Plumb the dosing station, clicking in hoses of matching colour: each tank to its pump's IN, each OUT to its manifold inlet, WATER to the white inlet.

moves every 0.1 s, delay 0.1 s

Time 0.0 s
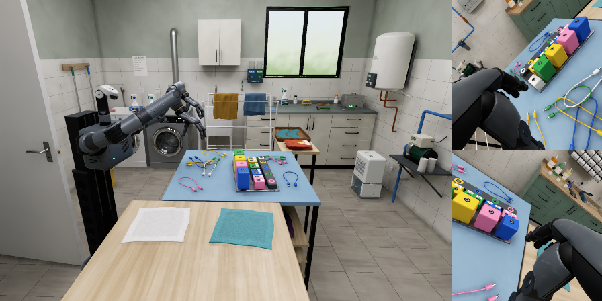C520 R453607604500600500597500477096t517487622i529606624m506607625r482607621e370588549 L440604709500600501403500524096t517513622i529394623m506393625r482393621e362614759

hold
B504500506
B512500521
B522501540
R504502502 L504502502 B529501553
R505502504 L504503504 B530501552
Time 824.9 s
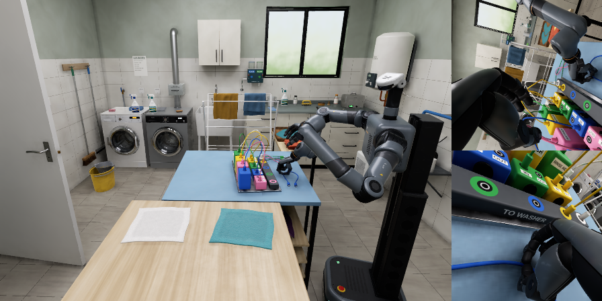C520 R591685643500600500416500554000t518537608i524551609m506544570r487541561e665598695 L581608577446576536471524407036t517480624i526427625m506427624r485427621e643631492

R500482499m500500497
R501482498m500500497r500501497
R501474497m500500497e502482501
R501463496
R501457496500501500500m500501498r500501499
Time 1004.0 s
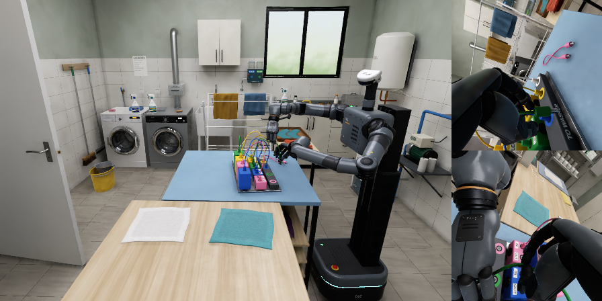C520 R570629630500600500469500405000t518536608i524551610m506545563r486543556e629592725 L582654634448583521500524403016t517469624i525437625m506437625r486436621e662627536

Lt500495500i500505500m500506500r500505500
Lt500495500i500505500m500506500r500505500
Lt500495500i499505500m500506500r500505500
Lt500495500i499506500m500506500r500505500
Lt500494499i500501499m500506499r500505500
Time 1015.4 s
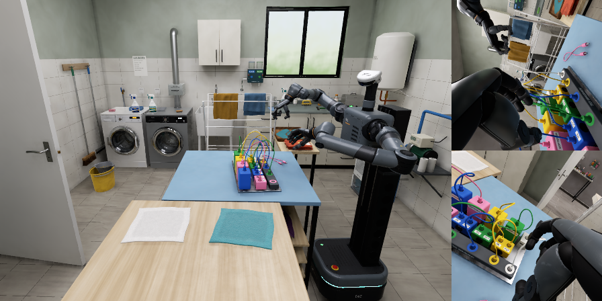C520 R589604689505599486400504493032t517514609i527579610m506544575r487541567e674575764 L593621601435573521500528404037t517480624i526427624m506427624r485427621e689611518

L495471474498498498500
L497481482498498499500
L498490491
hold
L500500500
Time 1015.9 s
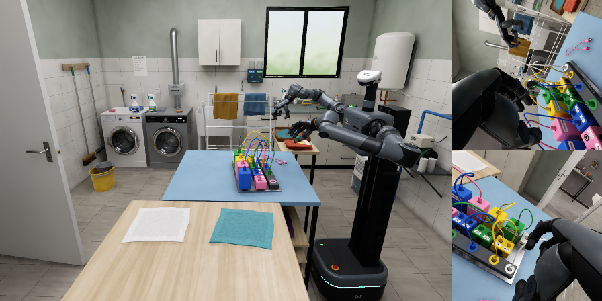C520 R589604689505599486400504493032t517514609i527579610m506544575r487541567e674575764 L591608588437576516504524403037t517480624i526427624m506427624r485427621e690603517

hold
R500501501t500502498i500498499
R499506504t501503500i500497500m500500499
R498514509t500501499i500498499m500499500
R496526517499499499500
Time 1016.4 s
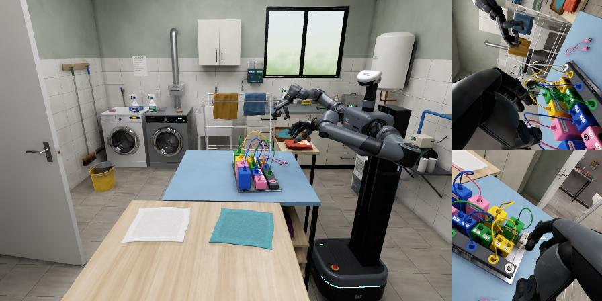C520 R589605690505599486400504493029t517515608i527578610m506544575r487541567e674576764 L591608588437576516504524403037t517480624i526427624m506427624r485427621e690603517

R495537525t500503499i500497499m500500498r500500498
R494544530499499500500i500495500m500501500r500499500
R493547531498499500500t500505499r500500501
R492550533t500504500i500495500m500500501r500500501
R492552534499500500500i500495500
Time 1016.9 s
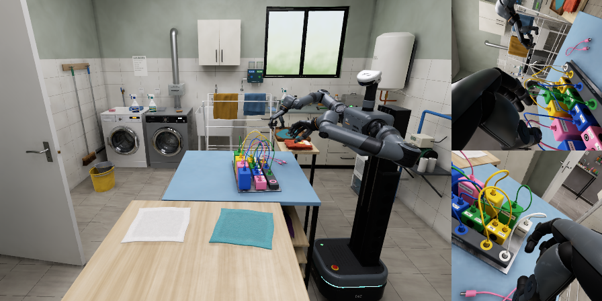C520 R586628705506598483401505491023t517520607i526572609m506544575r487540567e683577766 L591608588437576516504524403037t517480624i526427624m506427624r485427621e690603517

R493552533499499499500t500502500
R493549532499499500500t500502500i500497500
R493544528499500500500t500503500
R494540524t500501500
R493538522t500502499i500496499m500500499r500500499
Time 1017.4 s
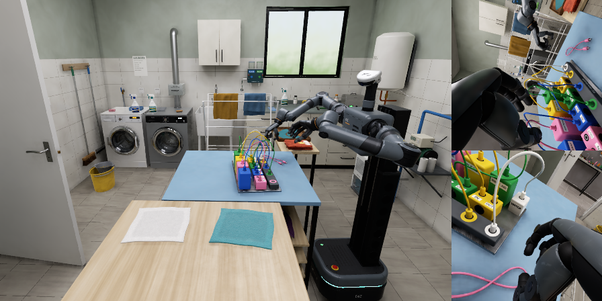C520 R581655721507598481401506490016t518524608i526567609m506544575r487540567e683581768 L591608588437576516504524403037t517480624i526427624m506427624r485427621e690603517

R493536521t500501500i500501500m500499500r500499500
R495530518i500501500m500500501r500500501e493509500
R496521513m500500501r500500501e493504499
R498510506e497504500
Re499502500
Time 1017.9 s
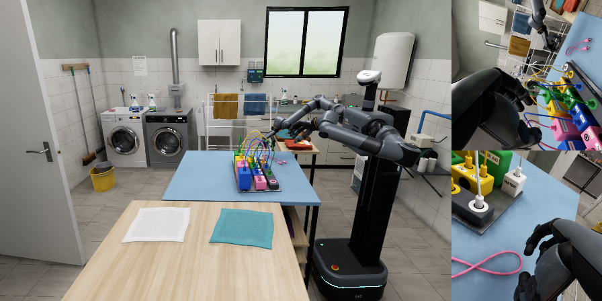C520 R579671731508598481401506490014t518525608i526567609m506544575r487540567e679587768 L590608588437576516504524403037t517480624i526427624m506427624r485427621e690603517

hold
hold
R503510491500499500500
R505521482500498500500
R506525480500498500500
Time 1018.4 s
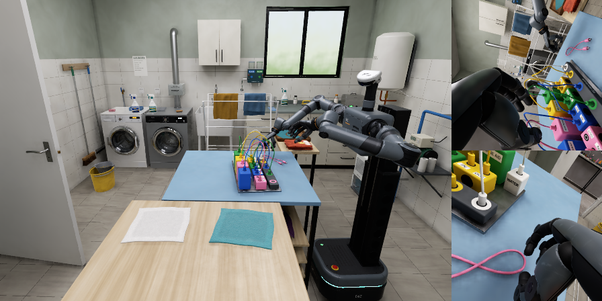C520 R580674728508598482401506489014t518525608i526567609m506544575r487540567e679588768 L591608588437576516504524403037t517480624i526427624m506427624r485427621e690603517

R505523485
R503521491
R501519497
R500516500
R500512501
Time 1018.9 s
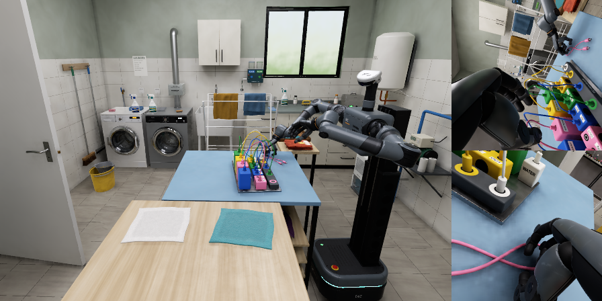C520 R581686723508598482401506488014t518525608i526567609m506544575r487540567e676595768 L591608588437576516504524403037t517480624i526427624m506427624r485427621e690603517

R500506500
hold
R501502500t499501500
hold
Rt500503500i500498501
R500502501t500505500i500496501
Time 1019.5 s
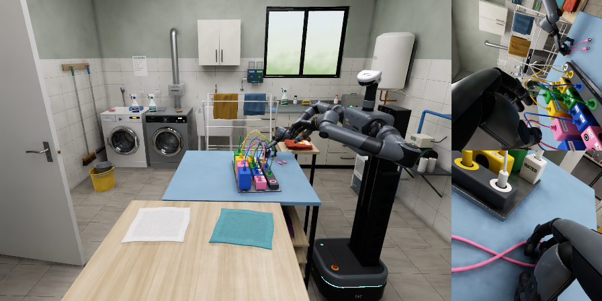C520 R581688722507598482401505488014t517526607i526567608m506544575r487540567e675597767 L591608588437576516504524403037t517480624i526427624m506427624r485427621e690603517

hold
Ri500496500
Ri500495500
Rt500501500
Rt500502500i500496500
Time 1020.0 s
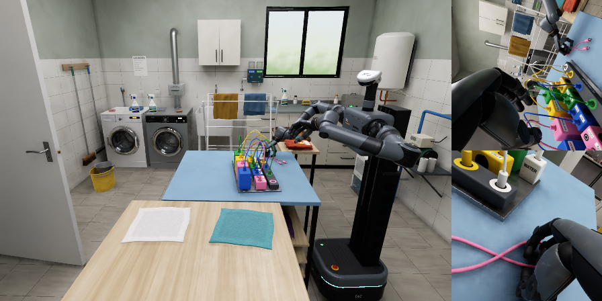C520 R581688723507598482401505488006t517531607i525561608m506544575r487540567e675597767 L591608588437576516504524403037t517480624i526427624m506427624r485427621e690603517

Ri500496501
Rt500503501i500496501
Rt500503501i500496501
Rt500504500i500495500
Rt500504500i500495500
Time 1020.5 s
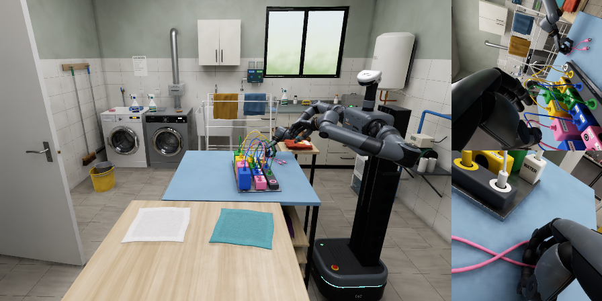C520 R581688723507598482401505488000t518534607i525555609m506544575r487540567e675597767 L591608588437576516504524403037t517480624i526427624m506427624r485427621e690603517

Rt500504500
Ri500495499
Rt500501500i500499500
Rt500505497i499494496m500500498r500500498
Rt501511494i499489492m500500497r500500497
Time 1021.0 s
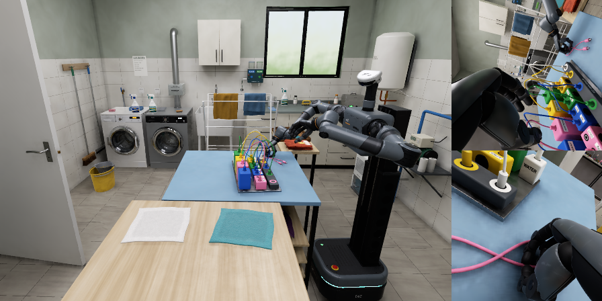C520 R581688723507598482401505488000t518536608i524551610m506544575r487540567e675597767 L591608588437576516504524403037t517480624i526427624m506427624r485427621e690603517

Rt502516492i499485490
R501501500m500500497r500500497
R501497500m500500497r500500497
R501491500i499486490m500500497r500500497
R500484500m500500497r500500497
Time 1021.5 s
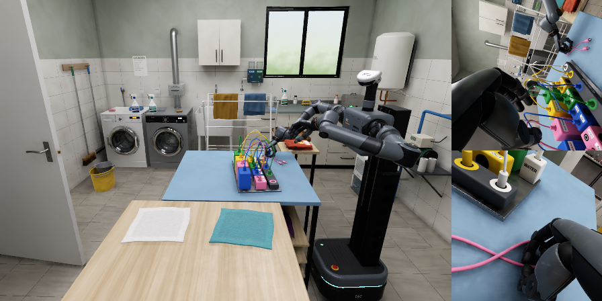C520 R581687723508598482401505488000t518536608i524550609m506544571r487540563e675597768 L591608588437576516504524403037t517480624i526427624m506427624r485427621e690603517

R500481500t501512494i499489492m500500497r500500497
R500482499t500508496i499493495m500500497
R501482499m500500497r500501497
R502474498m500500497
R502463498
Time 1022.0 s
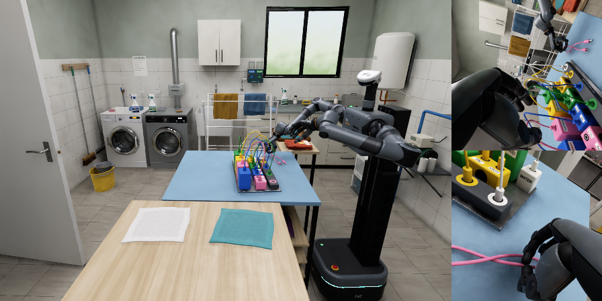C520 R581679722508598482401505488000t518536608i524551609m506544567r487540559e678592768 L591608588437576516504524403037t517480624i526427624m506427624r485427621e690603517

R503457497m500501498r500501499
R503455497
R503456497r500501499
R503458497t500509496i499492495
R502467498t500508496r500501500
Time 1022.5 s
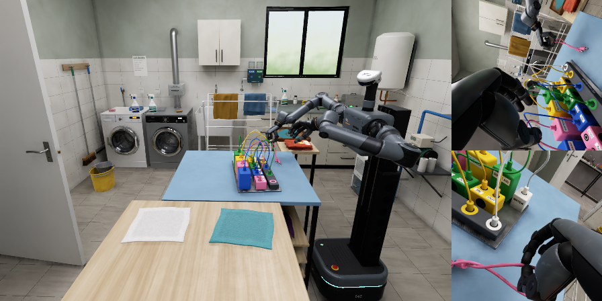C520 R583656721507598482401505488000t518536608i524551609m506545563r487542556e684581768 L591608588437576516504524403037t517480624i526427624m506427624r485427621e690603517

R501478498
R501489499
hold
hold
hold
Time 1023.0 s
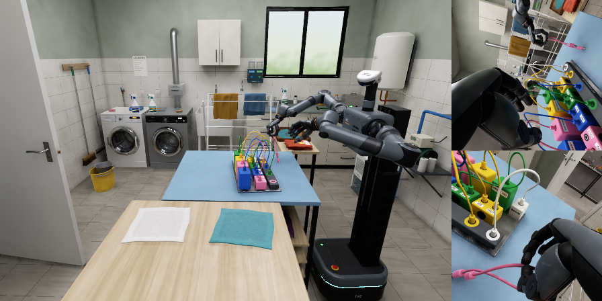C520 R584645720508598482401505488000t518536608i524551609m506545563r486543556e686578767 L591608588437576516504524403037t517480624i526427624m506427624r485427621e690603517

hold
hold
hold
hold
R500498500500501500500
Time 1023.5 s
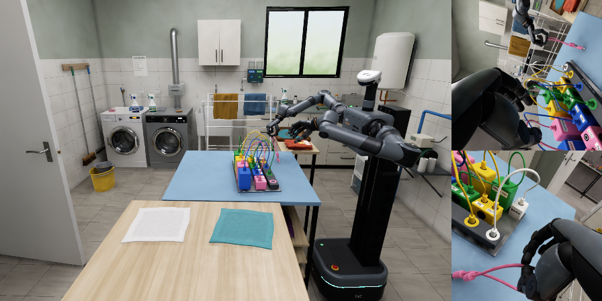C520 R584645720508598482401505488000t518536608i524551609m506545563r486543556e686578767 L591608588437576516504524403037t517480624i526427624m506427624r485427621e690603517

R500496499
R501492499
R502488498
R503483498
R503479497
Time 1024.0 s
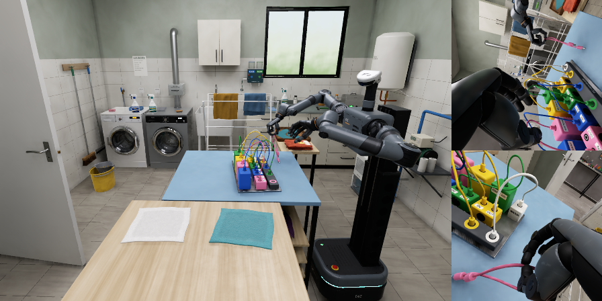C520 R584642720507598482401505489000t518536608i524551609m506545563r486543556e687577767 L590608588437576516504524403037t517480624i526427624m506427624r485427621e690603517

R504475496
R504472495
R504469493
R505467491
R505465487500501500500
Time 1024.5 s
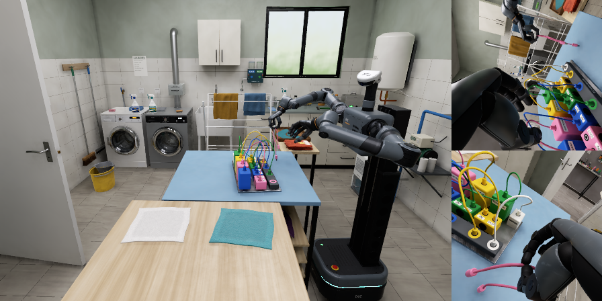C520 R586628718507598482401505489000t518536608i524551609m506545563r486543556e690574766 L591608588437576516504524403037t517480624i526427624m506427624r485427621e690603517

R505464483
R505466478501501500500
R504469474501501500500t500510495i499491494
R504474469501501500500t500509496i499492495
R504478465502501500500t500510495i499490494e477502497
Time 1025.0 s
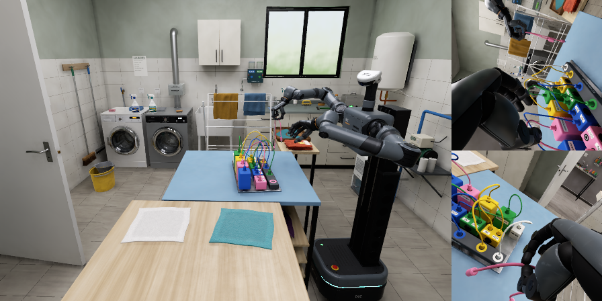C520 R589609707507598483401505491000t518536608i524551609m506545563r486543556e687573766 L591608588437576516504524403037t517480624i526427624m506427624r485427621e690603517

R503483461502502501500t501512494i499489492
R503486456502502501500t501514493i499488491 L500501500t500501500i500499500m500499500r500499500
R504490452502501500500t501515492i499487490 L502507501
R503493450503501501500t502516491i499485489 L505516503t500502500i500497500m500497500r500497500
R502495447503501501500 L510528506500501500500i500498500m500498500e512516499
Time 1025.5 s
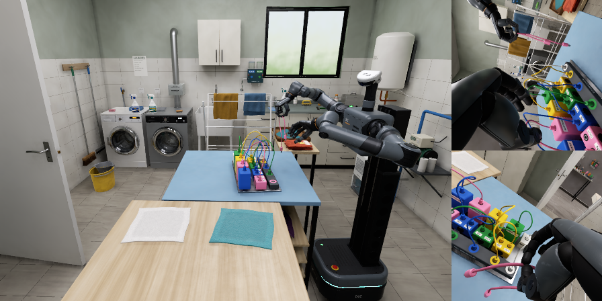C520 R591600685505599487400504494000t518536608i524550609m506545563r486543556e670575762 L591609588437576516504524403038t517481624i526426624m506426624r485426621e691603516

R503497445503501501500 L514540508t500503500i500497500m500497500r500497500
R503498444502501501500 L516546509
R503499445502500502500 L518548510500501500500
R502498446502500502500e464493458 L517545513
R502498446502499501500e469490455 L516540515500501499500
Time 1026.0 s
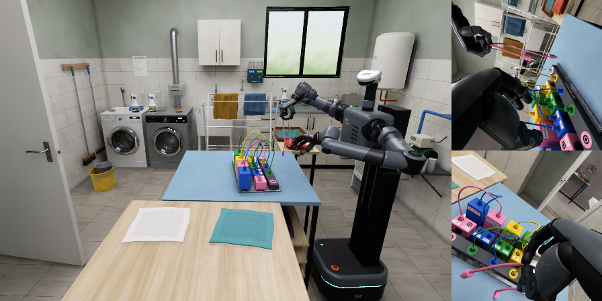C520 R592599656503600492400502495000t518536608i524550609m506545563r486543556e645576745 L598630593437576517503524403044t517483624i526423624m506423624r485423621e699613517

R501498447502498501500 L514535516
R501499447502498501500 L512529516
R501500449501498501500 L509521514
R500501452501497501500t501514493i499487491 L507513510
R500504456501496501500t502515492i499486490 L504506505
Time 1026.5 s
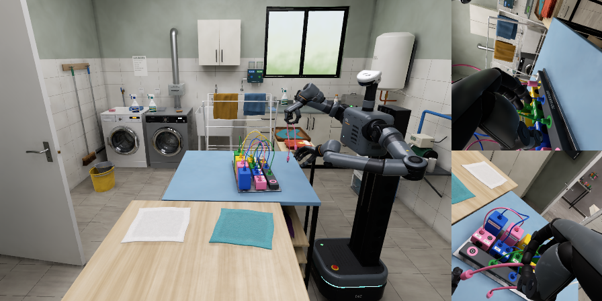C520 R594599626501600497400501493000t518536608i524550609m506545563r486543556e631572719 L606648601438576517502524403045t517484624i526423624m506423624r485423621e703618517

R500507461501496501500t502516491i499486489e494496466
R500509466500496501500
R500510470500496501500
R500512475500497500500
R499511480500497500500t501512494i499489492 L500499501
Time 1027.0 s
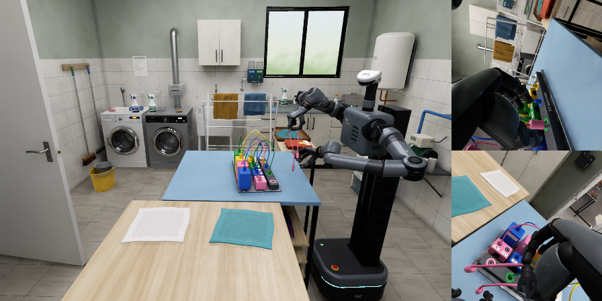C520 R594602607500600499401500487000t518536608i524550609m506545563r486543556e628571701 L607649602438576517502524403045t517484624i526423624m506423624r485423621e703619518

R499511486t500508496i499493495
R500512490500498501500
R500512494
R500511497499498500500
R500509499
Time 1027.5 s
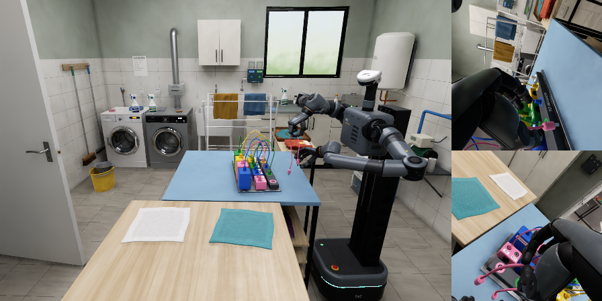C520 R594609598500600500402500482000t518536608i524551609m506545563r486543556e627574694 L607649603438576517502524403045t517484624i526423624m506423624r485423621e703618518

R500507501
R500503501
L500500500
hold
R500500500
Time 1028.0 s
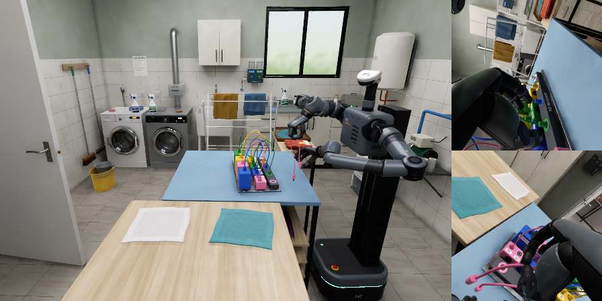C520 R593612598500600499402500481000t518536608i524551609m506545563r486543556e626575695 L606649603438576517502524403045t517484624i526423624m506423624r485423621e703619518

hold
hold
hold
hold
hold
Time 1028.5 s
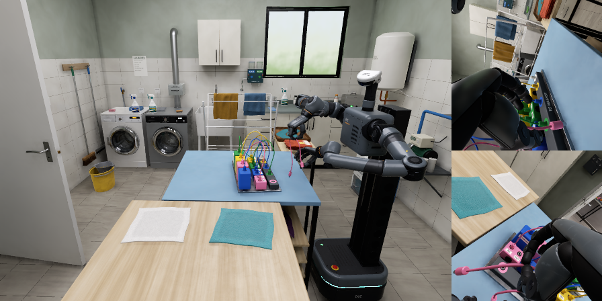C520 R593612598500600499402500481000t518536608i524551609m506545563r486543556e626576695 L606649603438576517502524403045t517484624i526423624m506423624r485423621e703619518

hold
hold
hold
hold
hold
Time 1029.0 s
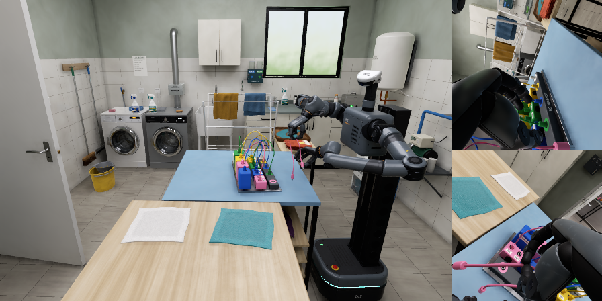C520 R593612598500600499402500481000t518536608i524551609m506545563r486543556e626576695 L606649603438576517502524403045t517484624i526423624m506423624r485423621e703619518

hold
hold
hold
hold
hold
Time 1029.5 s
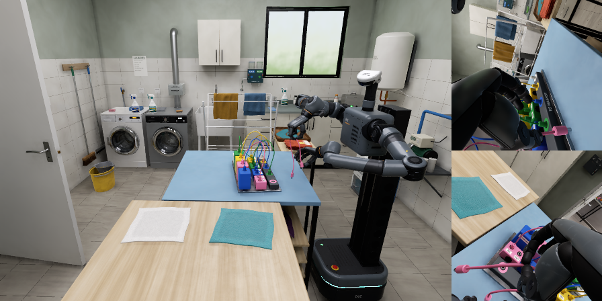C520 R593612598500600499402500481000t518536608i524551609m506545563r486543556e626576695 L606649603438576517502524403045t517484624i526423624m506423624r485423621e703619518

hold
hold
hold
hold
hold
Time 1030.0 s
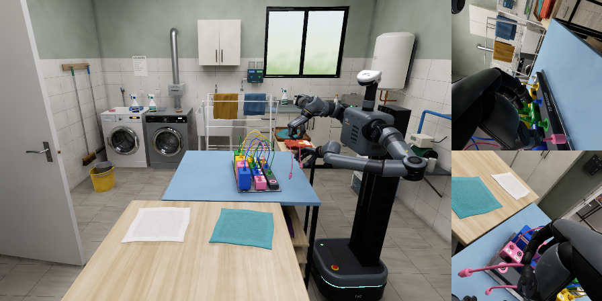C520 R593612598500600499402500481000t518536608i524551609m506545563r486543556e626576695 L606649603438576517502524403045t517484624i526423624m506423624r485423621e703619518

hold
hold
hold
hold
hold
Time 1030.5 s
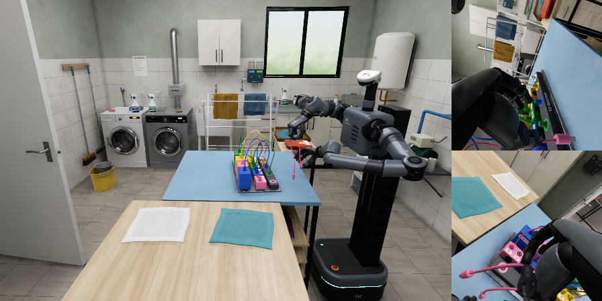C520 R593612598500600499402500481000t518536608i524551609m506545563r486543556e626576695 L606649603438576517502524403045t517484624i526423624m506423624r485423621e703619518

hold
hold
hold
hold
hold
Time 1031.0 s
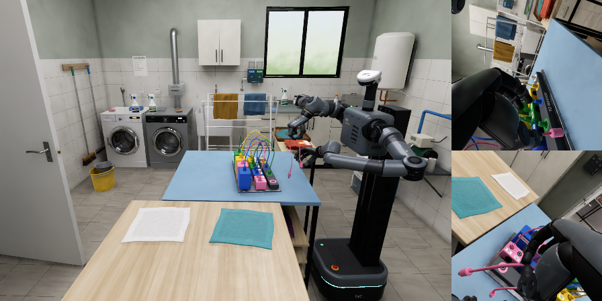C520 R593612598500600499402500481000t518536608i524551609m506545563r486543556e626576695 L606649603438576517502524403045t517484624i526423624m506423624r485423621e703619518

hold
hold
hold
hold
hold
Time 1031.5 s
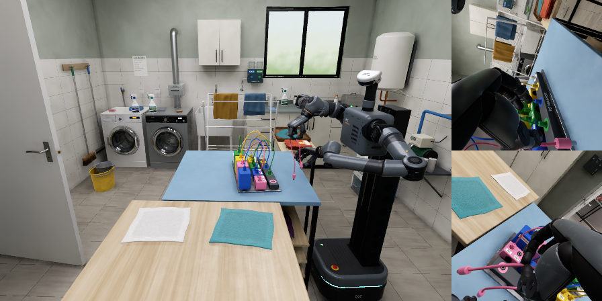C520 R593612598500600499402500481000t518536608i524551609m506545563r486543556e626576695 L606649603438576517502524403045t517484624i526423624m506423624r485423621e703619518

hold
hold
hold
hold
hold
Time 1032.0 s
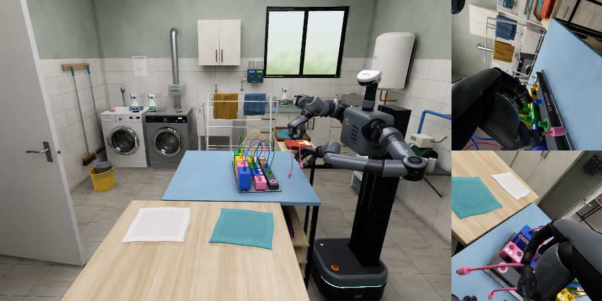C520 R593612598500600499402500481000t518536608i524551609m506545563r486543556e626576695 L606649603438576517502524403045t517484624i526423624m506423624r485423621e703619518

hold
hold
hold
hold
hold
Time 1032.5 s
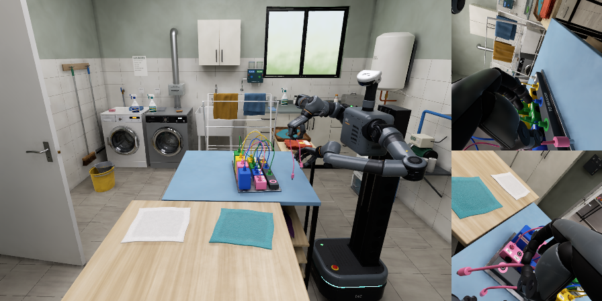C520 R593612598500600499402500481000t518536608i524551609m506545563r486543556e626576695 L606649603438576517502524403045t517484624i526423624m506423624r485423621e703619518

hold
hold
hold
hold
hold
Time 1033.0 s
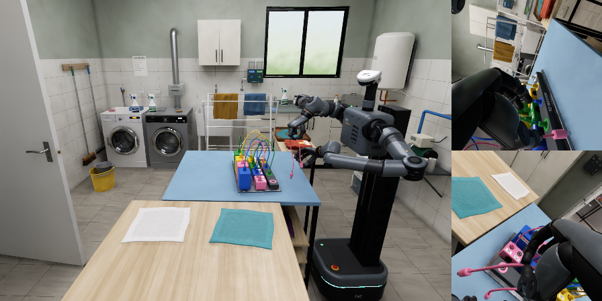C520 R593612598500600499402500481000t518536608i524551609m506545563r486543556e626576695 L606649603438576517502524403045t517484624i526423624m506423624r485423621e703619518

hold
hold
hold
hold
hold
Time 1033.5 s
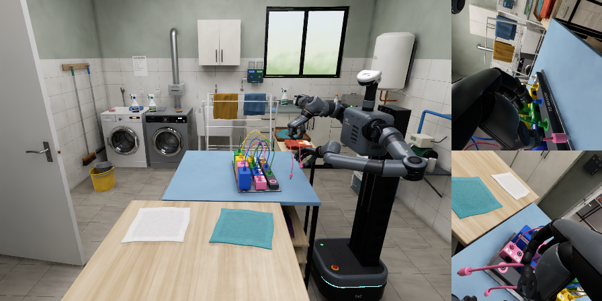C520 R593612598500600499402500481000t518536608i524551609m506545563r486543556e626576695 L606649603438576517502524403045t517484624i526423624m506423624r485423621e703619518

hold
hold
hold
hold
hold
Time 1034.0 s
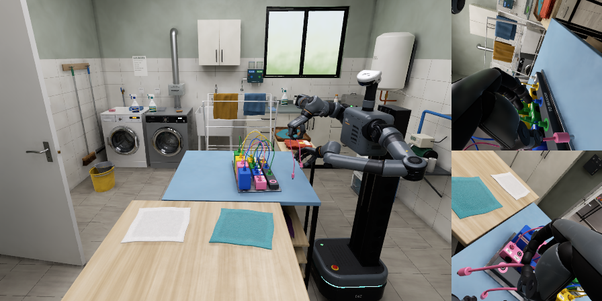C520 R593612598500600499402500481000t518536608i524551609m506545563r486543556e626576695 L606649603438576517502524403045t517484624i526423624m506423624r485423621e703619518

hold
hold
hold
hold
hold
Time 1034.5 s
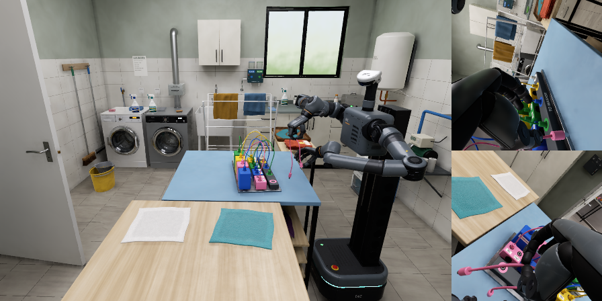C520 R593612598500600499402500481000t518536608i524551609m506545563r486543556e626576695 L606649603438576517502524403045t517484624i526423624m506423624r485423621e703619518

hold
hold
hold
hold
hold
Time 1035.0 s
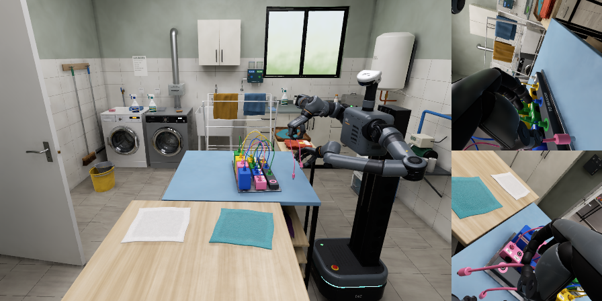C520 R593612598500600499402500481000t518536608i524551609m506545563r486543556e626576695 L606649603438576517502524403045t517484624i526423624m506423624r485423621e703619518

hold
hold
hold
hold
hold
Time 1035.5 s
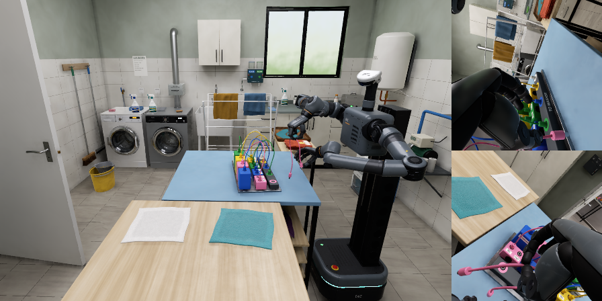C520 R593612598500600499402500481000t518536608i524551609m506545563r486543556e626576695 L606649603438576517502524403045t517484624i526423624m506423624r485423621e703619518

hold
hold
hold
hold
hold
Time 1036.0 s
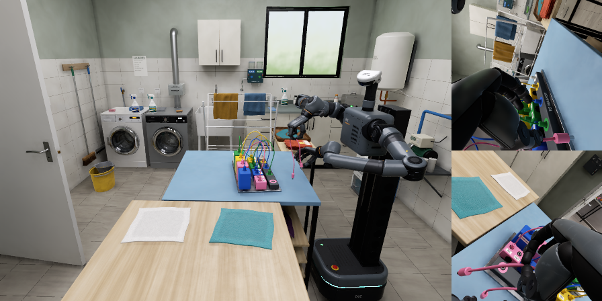C520 R593612598500600499402500481000t518536608i524551609m506545563r486543556e626576695 L606649603438576517502524403045t517484624i526423624m506423624r485423621e703619518

hold
hold
hold
hold
hold
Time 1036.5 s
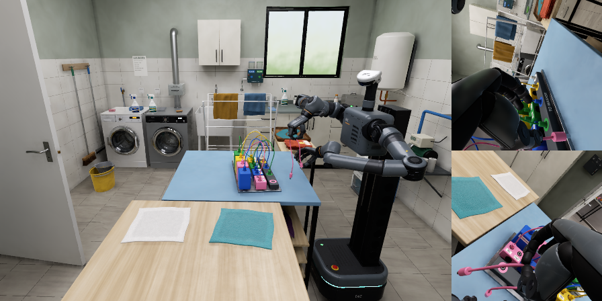C520 R593612598500600499402500481000t518536608i524551609m506545563r486543556e626576695 L606649603438576517502524403045t517484624i526423624m506423624r485423621e703619518

hold
hold
hold
hold
hold
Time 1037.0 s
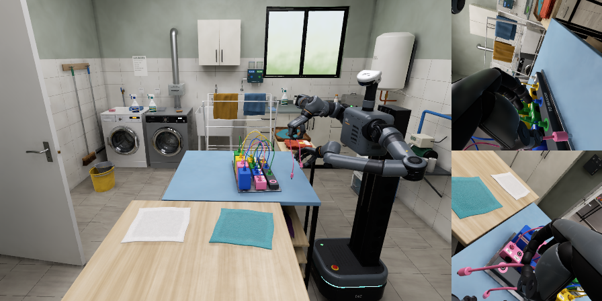C520 R593612598500600499402500481000t518536608i524551609m506545563r486543556e626576695 L606649603438576517502524403045t517484624i526423624m506423624r485423621e703619518

hold
hold
hold
hold
hold
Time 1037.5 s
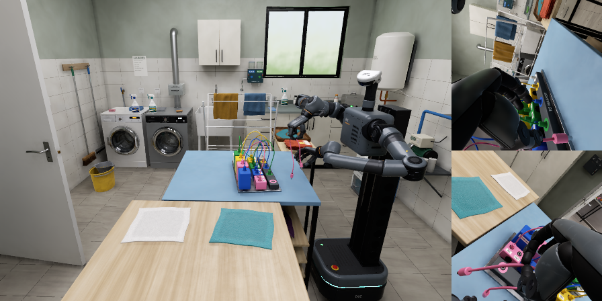C520 R593612598500600499402500481000t518536608i524551609m506545563r486543556e626576695 L606649603438576517502524403045t517484624i526423624m506423624r485423621e703619518

hold
hold
hold
hold
hold
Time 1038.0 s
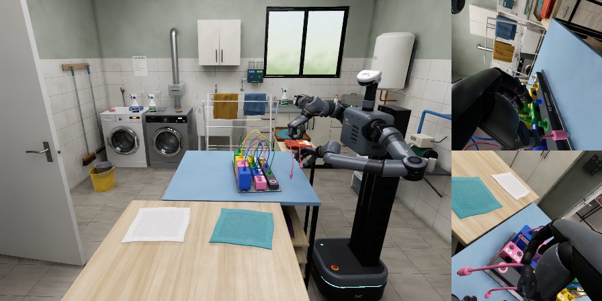C520 R593612598500600499402500481000t518536608i524551609m506545563r486543556e626576695 L606649603438576517502524403045t517484624i526423624m506423624r485423621e703619518

hold
hold
hold
hold
hold
